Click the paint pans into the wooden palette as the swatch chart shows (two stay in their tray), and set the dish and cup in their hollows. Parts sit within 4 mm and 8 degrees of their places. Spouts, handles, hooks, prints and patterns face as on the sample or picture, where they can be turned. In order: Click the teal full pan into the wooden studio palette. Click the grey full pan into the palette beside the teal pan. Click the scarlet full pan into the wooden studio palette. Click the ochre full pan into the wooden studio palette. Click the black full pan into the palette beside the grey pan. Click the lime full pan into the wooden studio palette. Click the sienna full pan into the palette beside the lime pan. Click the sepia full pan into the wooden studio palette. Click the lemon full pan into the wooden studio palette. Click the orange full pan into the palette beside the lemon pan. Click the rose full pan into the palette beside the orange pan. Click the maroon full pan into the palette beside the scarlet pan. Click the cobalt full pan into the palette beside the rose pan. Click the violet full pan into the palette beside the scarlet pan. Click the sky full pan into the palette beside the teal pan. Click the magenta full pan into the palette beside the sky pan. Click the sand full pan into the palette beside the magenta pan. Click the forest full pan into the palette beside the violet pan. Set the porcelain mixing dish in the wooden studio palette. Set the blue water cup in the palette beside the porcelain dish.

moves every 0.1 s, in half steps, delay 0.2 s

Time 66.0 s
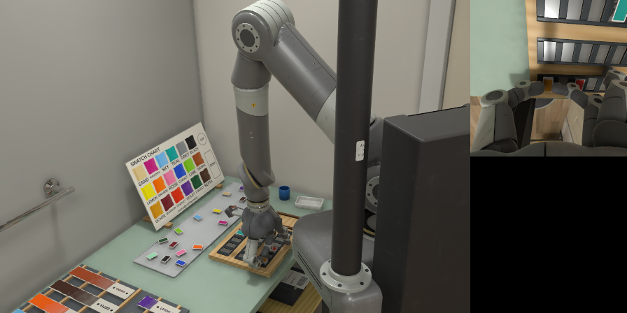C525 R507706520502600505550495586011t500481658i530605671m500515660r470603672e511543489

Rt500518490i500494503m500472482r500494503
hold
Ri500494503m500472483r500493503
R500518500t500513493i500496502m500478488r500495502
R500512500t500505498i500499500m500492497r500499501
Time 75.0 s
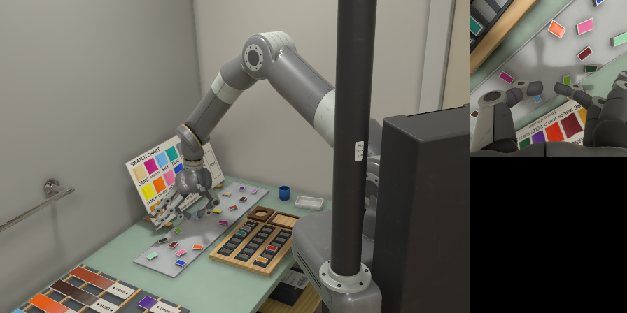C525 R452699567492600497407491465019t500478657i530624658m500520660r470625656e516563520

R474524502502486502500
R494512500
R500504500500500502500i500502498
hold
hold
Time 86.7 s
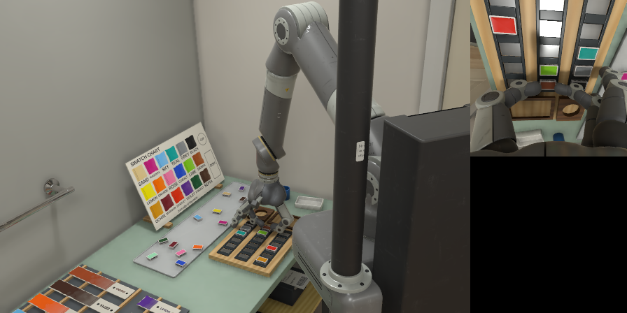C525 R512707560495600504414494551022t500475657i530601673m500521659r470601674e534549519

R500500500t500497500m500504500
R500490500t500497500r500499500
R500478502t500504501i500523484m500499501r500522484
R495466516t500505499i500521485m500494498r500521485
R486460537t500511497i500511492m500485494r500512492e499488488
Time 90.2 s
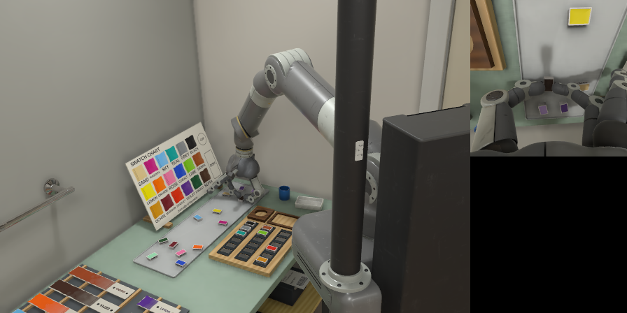C525 R494709613491599506415489552011t500481658i530616664m500516660r470616664e529578537

R537456429498446498500e536426474
R548480409498432496500i500497502
R551496396498424496500
R553500396500422496500
R553500396500424496500
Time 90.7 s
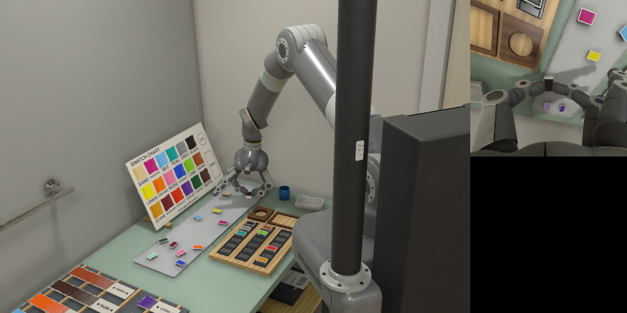C525 R502699598491600502402491515011t500482658i530612667m500516660r470611668e537561532

R553500396498424496500
R553500398498422498500
R551502398500424498500
R546510407500432498500
R539518421500442496500
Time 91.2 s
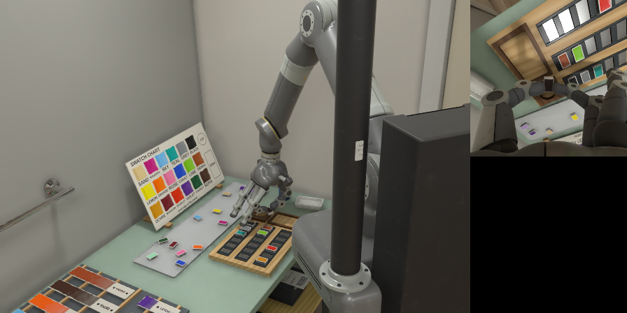C525 R516698569494600497417493444011t500482658i530611668m500516660r470611668e551547525

R525522452500464498500
R511520479500484500500
R504512494
hold
hold
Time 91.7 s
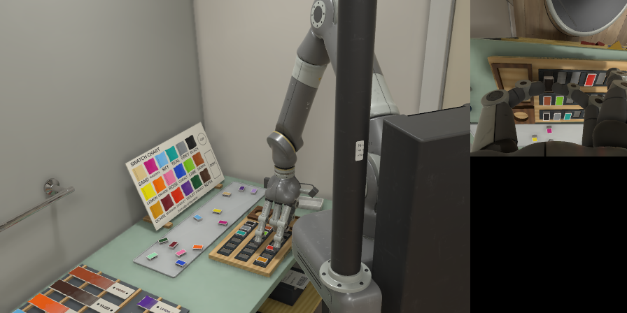C525 R525703552497600496449495414011t500482658i530611668m500516660r470611668e555544523

R502508500t500503498m500494497r500501499
R502516500t500508496m500486493r500500499
R502518500t500514492i500496502m500478486r500498501
R500512500i500495503m500477486r500494504
R500512500t500515491i500493504m500476485r500493504
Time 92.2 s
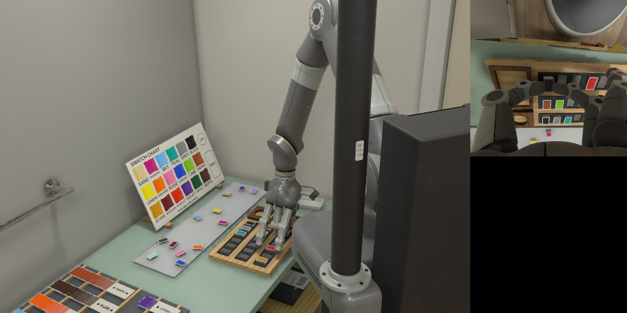C525 R526705552497600496449495414011t500482658i530611668m500516660r470611668e554546524

R500514500t500516491i500493504r500492504
R500518500i500493504m500475485r500494503
R500522500i500495503m500474484r500495503
R500522500t500516491i500495502m500473484r500496502
hold
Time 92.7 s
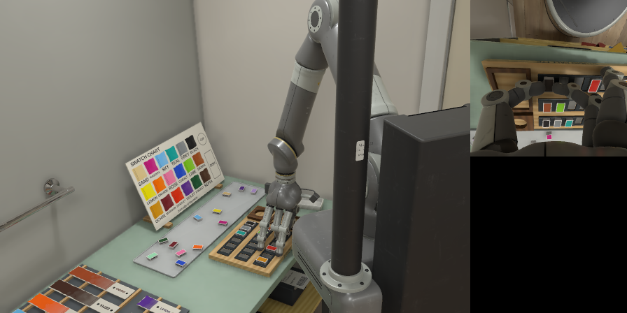C525 R526707552497600496449495414011t500482657i530602673m500516660r470602673e554547525

Rt500517490i500494503m500472483r500495502
hold
Rt500513493i500496502m500478488
R500512500t500505498i500499500m500492497r500499501
R500506500t500499500i500500499m500500501r500501500
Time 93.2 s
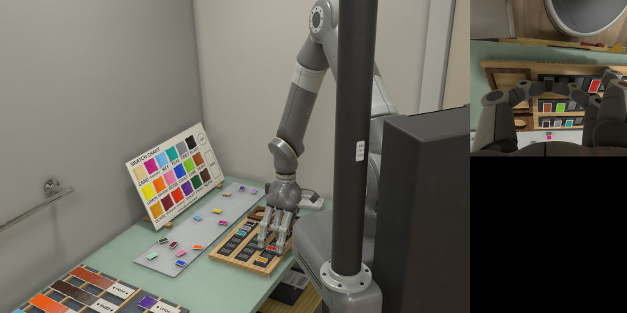C525 R526707552496600495449494414011t500482657i530601673m500517659r470600674e555547526

R500504500t500498500m500502500
R500500500t500497500m500503500
R500490500t500497500i500500501
R498478502i500500501m500502500
R485464513500500498500t500498500i500506497m500502500r500507496
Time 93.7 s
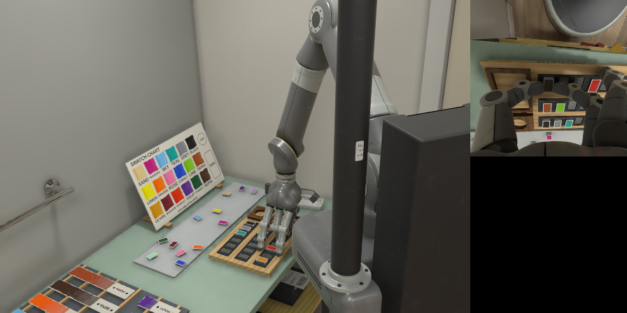C525 R526706552497600495449494414015t500480657i530601672m500518660r470601673e555547526

R468458526i500514492r500515491e493486482
R441472548498498500500i500518488r500516490e480506501
R418490563498496502500i500514490r500515489
R409500574498496502500i500510492r500510492
R407502576498496500500i500506495r500507494
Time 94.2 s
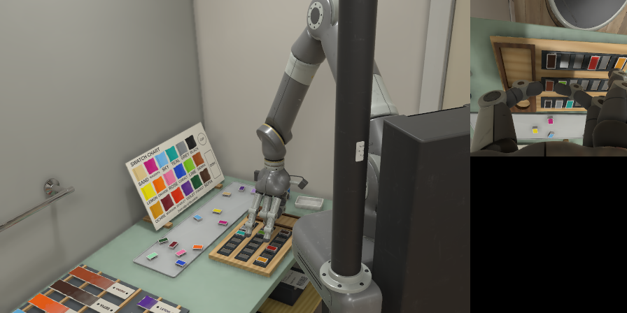C525 R516698560497600495450494414019t500478657i530616664m500520660r470615665e553545523

R407500574498496500500i500504497
R407500574498496502500r500502498
R409500574i500501499
R411504574500498502500r500501499
R416518568500496502500t500500501
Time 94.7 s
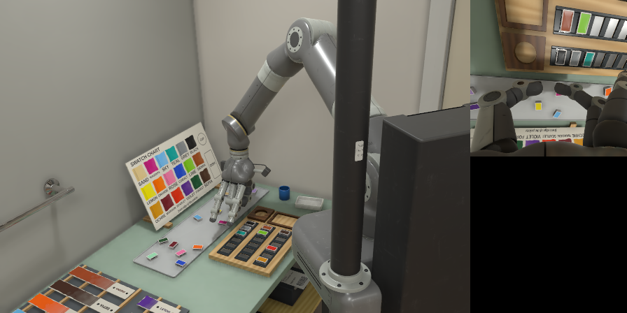C525 R490698580497600492453491412019t500478657i530625657m500520660r470624658e542560533

R430532557500496502500i500503497
R456532537
R483524517
R496512506
hold
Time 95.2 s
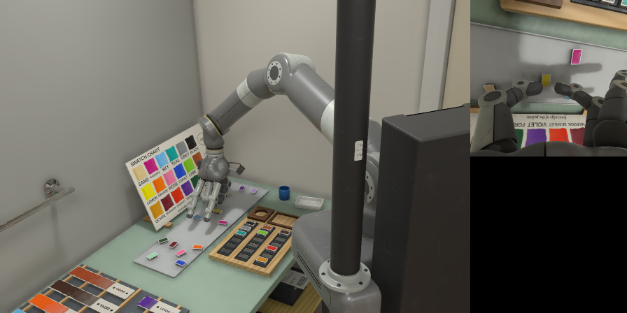C525 R472704594496599490456489411019t500477658i530622659m500520660r470624657e530581539

R500500500500500502500
hold
R502502500
R500512500
R500522498
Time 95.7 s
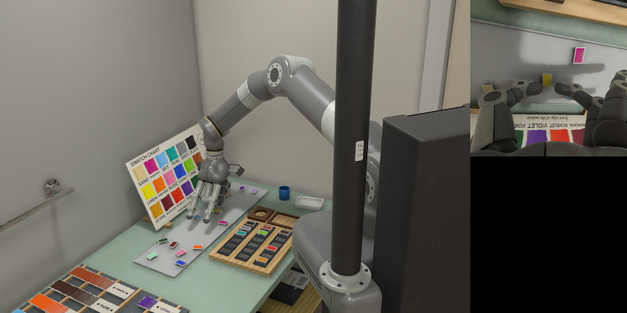C525 R472705595495599491456489411019t500477658i530622659m500520660r470624657e530582540

R500524500
R500516500t500504500i500502498m500496501
R500508500t500505500
Rt500505500m500495500
Rt500504500i500503497m500494500
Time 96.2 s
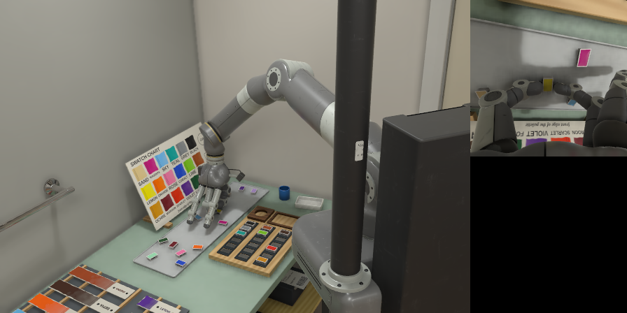C525 R472710595495599490456489411016t500479658i530622659m500519660r470624657e530585541

Rt500499499m500498499
Rt500500499i500501499m500497498r500496504
Ri500499501r500495505
R500498500t500502499i500498502m500497499r500493506
R500494500i500498502r500494505
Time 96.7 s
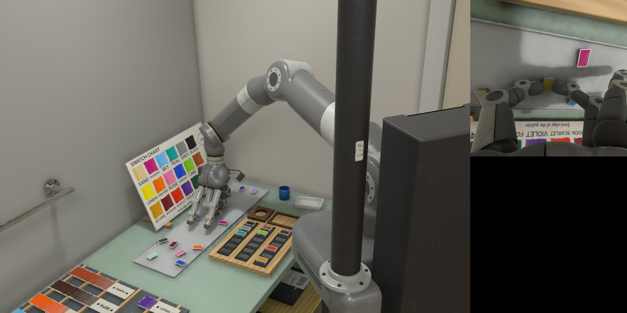C525 R472710595495599491456489411012t500481658i530620661m500516660r470623658e530585541

R500486500
R502476496i500498501r500496503
R508456475
R517444449502502500500
R525456418
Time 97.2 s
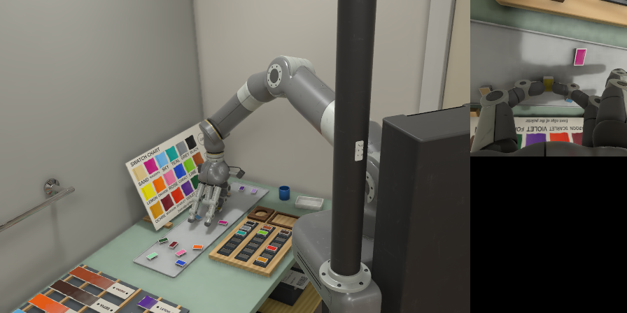C525 R472706594495599491456490411011t500481658i530615665m500515660r470615665e530583540

R533478396502502498500i500505497r500498501e513414455
R537494387500504498500e507422451
R537498385500504498500e507432453
R537500385500504498500i500500499r500498501
R537500385500502498500i500497502
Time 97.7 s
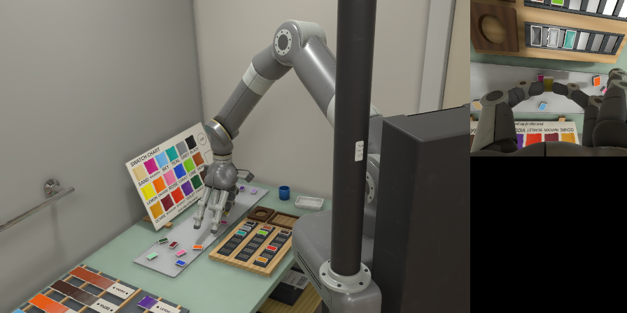C525 R480698568495600493453492412011t500481658i530615665m500515660r470612667e535560529

R536500383502502498500i500495503
R535502385502504498500
R531510398500504498500
R529518416
R519520447
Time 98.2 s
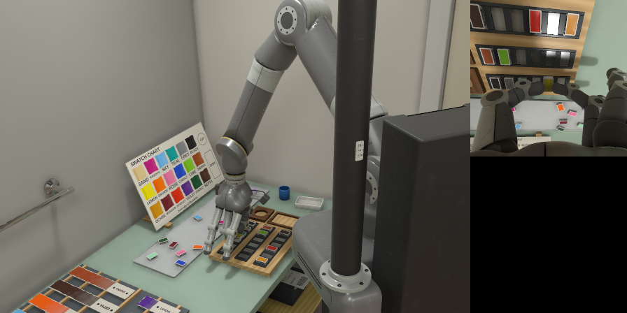C525 R490699537496600496450495414011t500481658i530611667m500515660r470610668e535545515

R506518476500500498500
R502512494
hold
hold
hold
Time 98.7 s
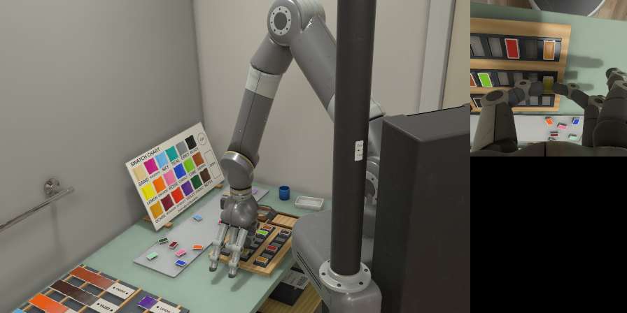C525 R493703527497600496449495414011t500481658i530610667m500515660r470610668e531544511

R500508500t500504498i500501500m500495497r500501499
R500516502t500509495i500500501m500487493
R500516502t500514492i500496502m500479487r500497502
R500514500i500495503m500478487r500494504
R500512500t500515491m500477486r500494504
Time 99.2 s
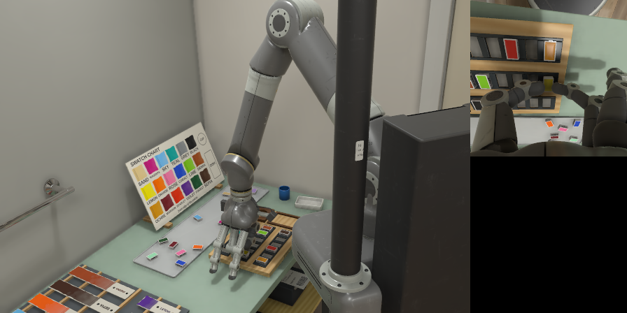C525 R494705527498600496449495414011t500481658i530612668m500516660r470611667e530545512

R500512500i500493504m500476486r500493504
R500518500t500516491m500475485r500494503
R500520500i500494503m500474484r500494503
Rt500516491i500495502r500496502
Rt500517491i500496502m500473484r500496502
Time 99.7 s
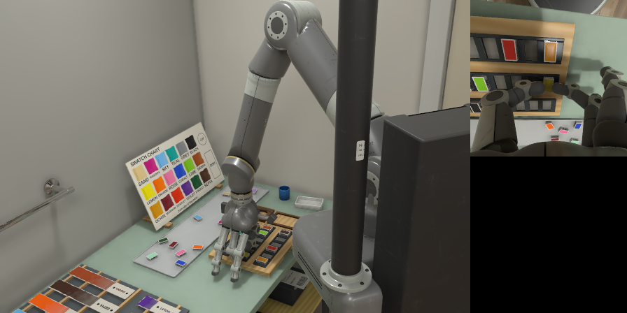C525 R494707527497600496449495414011t500482657i530602673m500516660r470601673e529546513

hold
Rt500517490i500497502m500472483r500497502
Rt500513493i500498501m500478488r500498501
R500512500t500505498i500500499m500492497r500501500
R500506500t500499500i500502499m500500501
R500502500t500498500i500502499m500502500r500502499
R500498500t500496500m500503500
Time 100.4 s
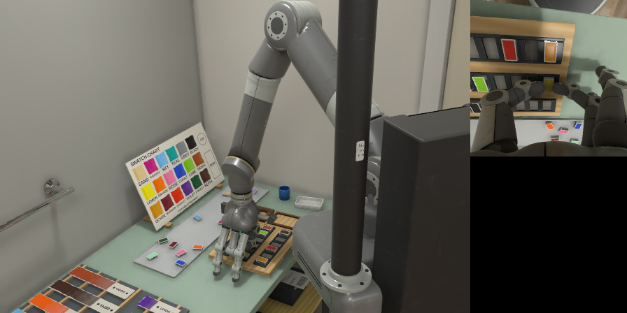C525 R494707527497600496449495414011t500482657i530596675m500516659r470597675e529546513

R500488500t500497500
R496478502i500510495m500503500r500510494
R484466507498496500500i500516491r500517490
R465460516498490502500t500499501i500516490m500501501r500519488
R440472530498480502500t500499501i500515489r500516489
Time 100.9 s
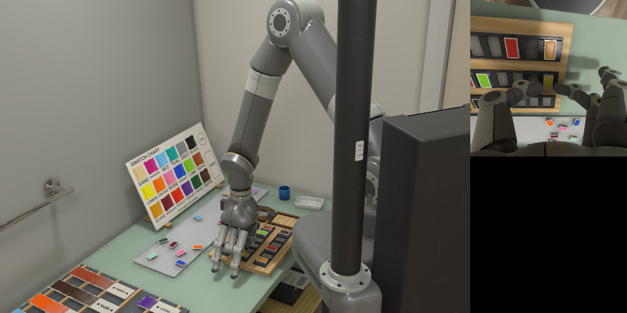C525 R493703527497600496450495414018t500478657i530603672m500519659r470603672e530545512

R416490540496472500500i500512491r500511492e479530523
R405500546496470500500i500509493
R403504544496470502500r500503497
R412516540496472502500
R428530535498476502500r500503497
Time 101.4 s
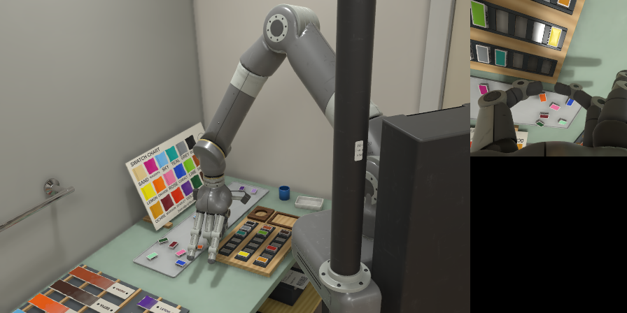C525 R472699537498600492471492405019t500477658i530624658m500520660r470623659e529549516

R453534521500486502500r500505496
R481526509500494502500
R496512502r500503497
hold
hold
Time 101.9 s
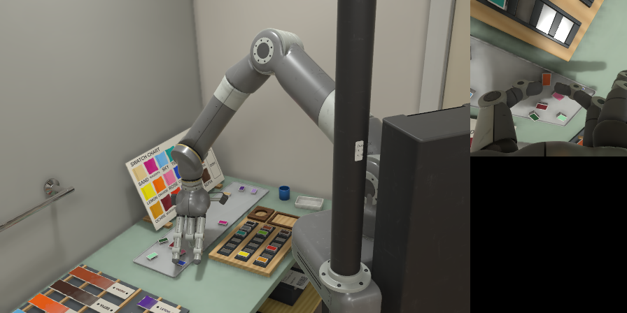C525 R459705543499599489486489402019t500477658i530624658m500520660r470625657e521563524

R502512500
R502524502
R502526500
R500516500
R500508500
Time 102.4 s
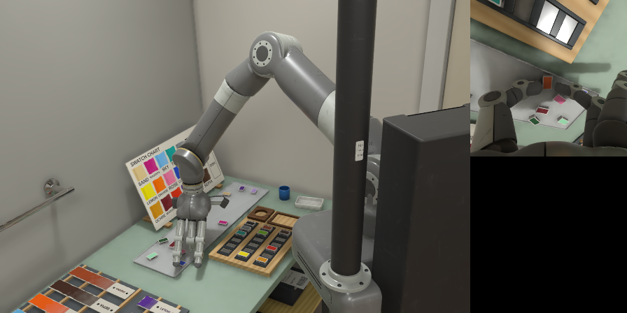C525 R459709543498599489486489402019t500477658i530624658m500520660r470625657e520565525

hold
hold
Rt500504500m500495500
Rt500505500
Rt500505500m500495500
Rt500504500m500495500
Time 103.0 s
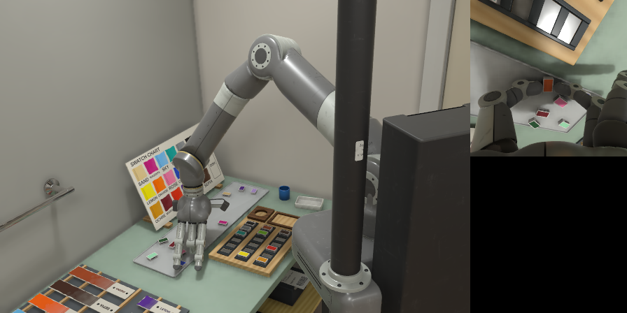C525 R459710543498599490486489402018t500478658i530624658m500519660r470625657e519566525

Rt500500499m500497498r500498502
Ri500497503r500493506
Ri500495504m500497497
R500500500t500502499i500494505m500497499r500493506
R500494500r500493505
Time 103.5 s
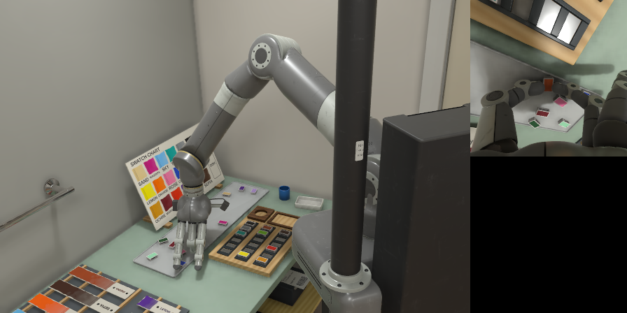C525 R459710543498599490486489402011t500481658i530624658m500515660r470623658e520566525

R502486500i500495504
R506474498
R524456494500506500500i500496503r500497502
R545444489500514500500
R573458481498522500500
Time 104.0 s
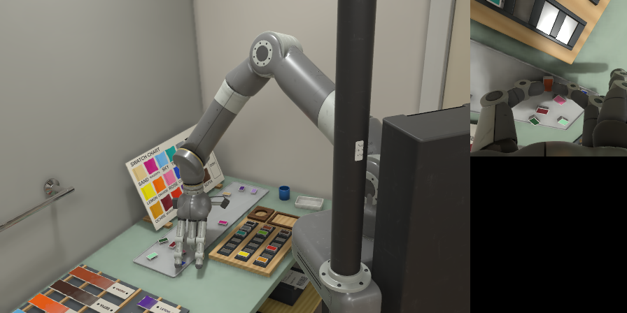C525 R459708543498599490486490402011t500481658i530617664m500515660r470613666e521564524

R595480476498526500500
R603494475498530500500i500498501
R602500473498530498500
R593510476498526498500
R577518481498522500500i500498501e526484496
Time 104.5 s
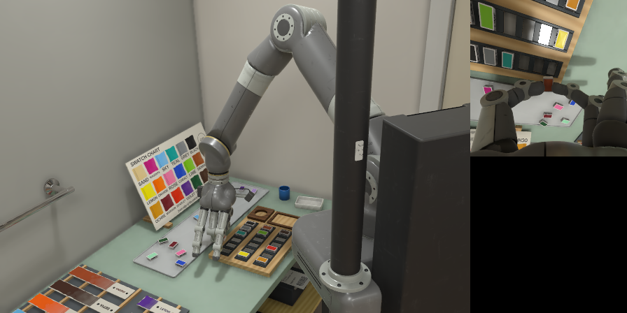C525 R480698538495599490465489407011t500481658i530613666m500515660r470611667e534549520

R549520487498514500500
R522518495498506500500
R506512498
hold
hold
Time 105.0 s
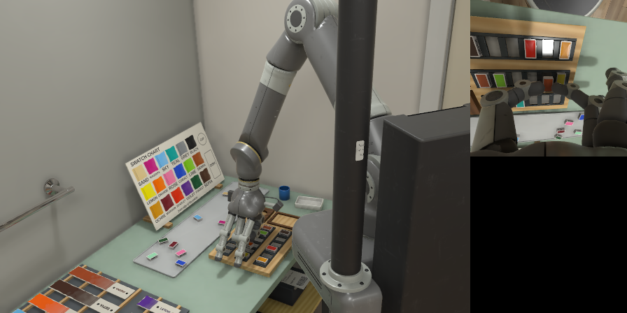C525 R497703533493599490450488414011t500481658i530610668m500515660r470611667e540545519

hold
R498508502t500503498i500501499m500494497
R500516502t500508496i500501500m500486493
R500516502t500512493i500498502m500480488r500497502
R500514502t500513493i500494504m500479487r500494504
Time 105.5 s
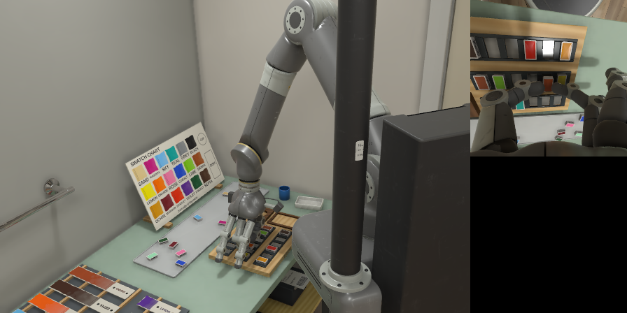C525 R497704533493599489450487414011t500481658i530610668m500515660r470611667e540546520

R500512500t500514492i500495503m500478486r500493504
R500512500i500496502m500477486r500494503
R500518500t500514492i500496502m500476485r500495502
R500520500i500495502m500475485r500496502
R500520500500500498500t500515493i500495503m500474485r500497502
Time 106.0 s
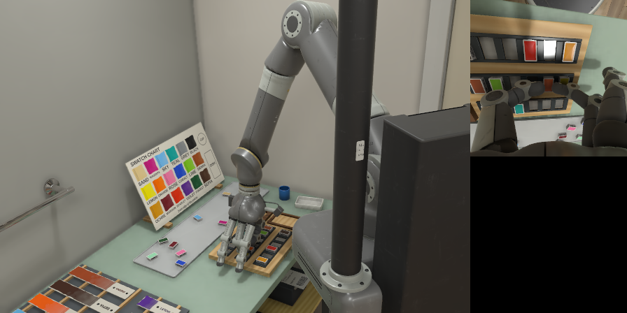C525 R497706534493599490450488414011t500481657i530606671m500516660r470604672e539548522

hold
Rt500515492i500497502m500472484r500497502
hold
Rt500516492i500498501m500471483
R500522500i500500499m500471482r500501499
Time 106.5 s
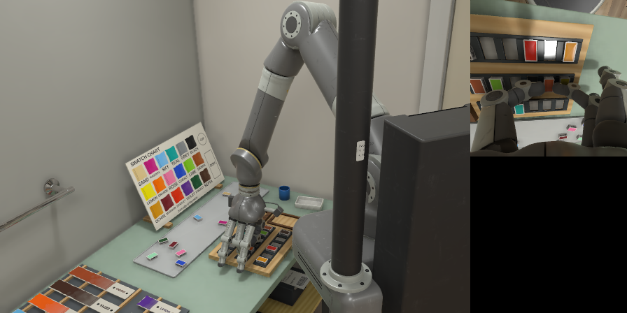C525 R497707534494599490450488414011t500482656i530599675m500517660r470598675e538549521

R500526500t500517491i500502499m500470482r500502499
Rm500469481r500503498
R500526500t500518490
hold
Rm500468480
R500524500t500514493m500474486
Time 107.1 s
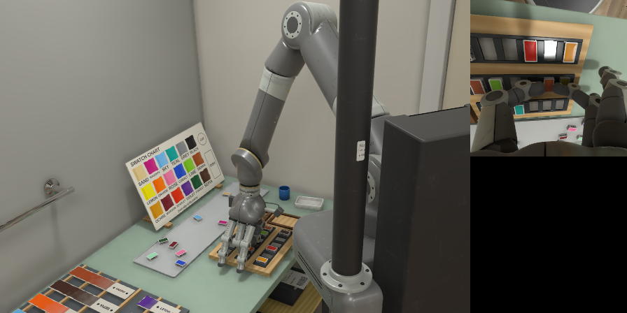C525 R497707534493599489450487415011t500482656i530601674m500517659r470600673e539549522

R500516500t500505498m500490496
R500508500t500499500m500500501
R500504500t500498500m500502500
R500498500t500497500
R500488500
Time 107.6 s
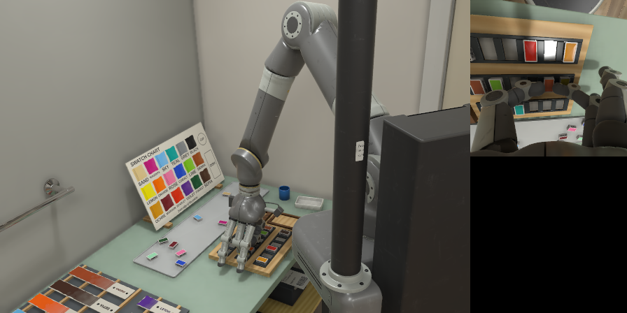C525 R497707534494599489450487415012t500482656i530601674m500517659r470601673e539549522

R496478498t500496500i500503498m500504500r500503499
R482466499500504500500t500493501i500513492m500508501r500512493
R462460502500508500500t500493501i500516490r500515490
R430472505502512500500i500516489r500516489
R404490506502516500500t500497501i500512491m500502500r500512491
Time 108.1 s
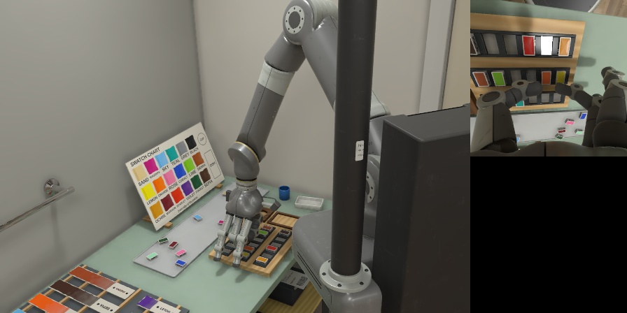C525 R495701534494599490448488416023t500476657i530608670m500523660r470608670e540546519

R394500507500520498500i500508493r500508493
R392500509500520500500r500505496
R392500509502520500500i500502498
R394504509502518500500i500503497
R402518506502516500500i500503497e435544488
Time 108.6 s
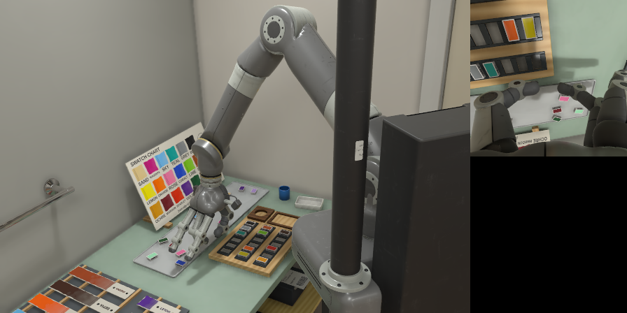C525 R468698536493599491434489425031t500472658i530620661m500526660r470624657e527549515

R418532505500514502500i500505496e439548492
R448532503500510502500i500503497e460538499
R478526503e482524503
R496514502i500505496e494510502
Ri500503497
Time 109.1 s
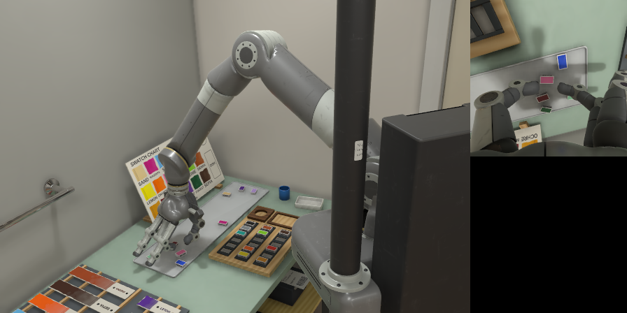C525 R447704537493599493425490435031t500472658i530621661m500526660r470624657e511561513

hold
Ri500505496
R502502500i500503497
R502512500
R502522500i500505496
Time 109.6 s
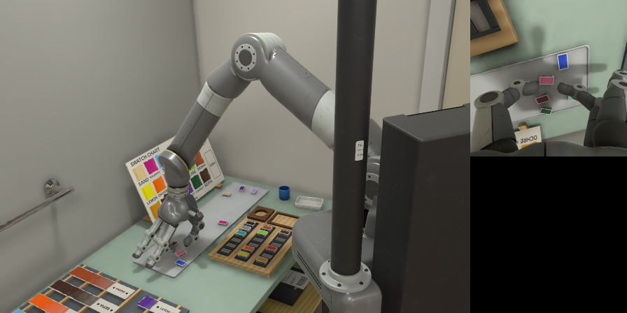C525 R446706538492599493425489434031t500472658i530621661m500526660r470624657e510562513

R500522502i500503497
R500518500t500504500i500505495m500496500
Rt500505500m500495500
R500502500m500495500
Rt500504500m500495500
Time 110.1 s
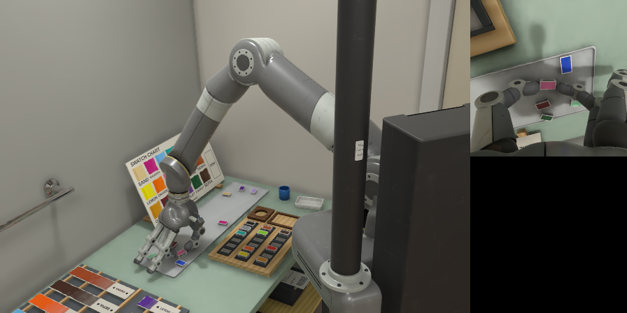C525 R447711537492599493425489434028t500473658i530619662m500524660r470624657e508565515

Rt500499500m500498499
Rt500499499i500502498m500497498r500497502
Ri500501500r500495504
R500500500t500502499i500499500m500497499r500493505
R500494500r500492506
R502486500i500496503r500493505
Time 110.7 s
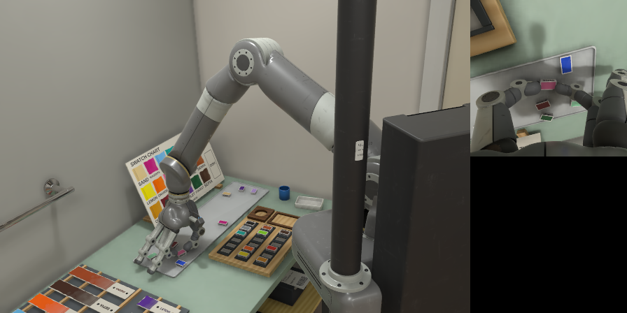C525 R447710538492599493425489434023t500474658i530618663m500521659r470621660e508565515

R506474500500504500500i500494504r500495504
R526456500502518498500r500496503
R550444503502534498500i500496503
R578456503502552496500
R603478505502566494500
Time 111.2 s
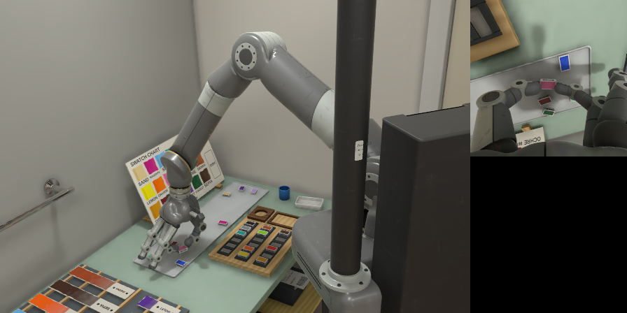C525 R449705538492600494421490439022t500475658i530612666m500521660r470613666e511560512

R611494505502572494500
R613498505502574494500
R613500505499574492500
R609502505497572492500
R599510506497566492500
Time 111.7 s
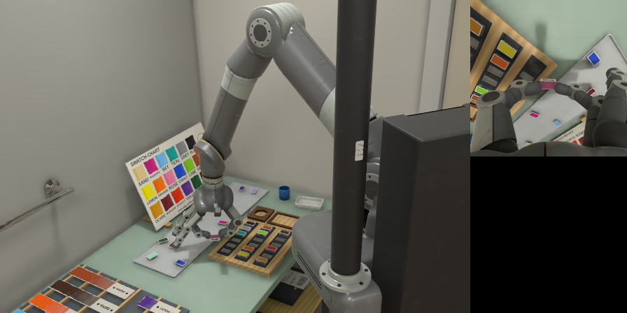C525 R476698539494600500400494496022t500475658i530611668m500521660r470611667e519545504

R584518504498556494500
R554522502498534496500
R524520502500514498500
R506510502
R500502500
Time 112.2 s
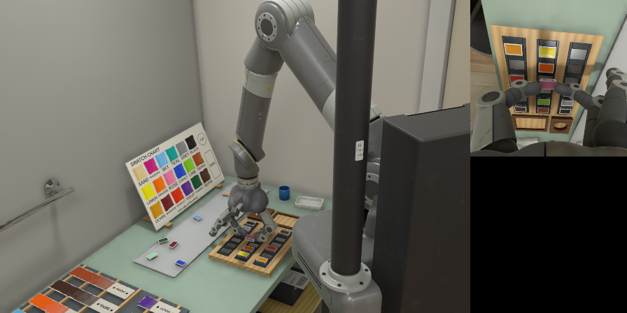C525 R500702540499600500413499549022t500475658i530611668m500521660r470611667e523543505

hold
hold
R500508500t500506497m500491496
R502516500t500512494i500498501m500482491r500498501
R502518500t500513494i500496502m500480490r500495503
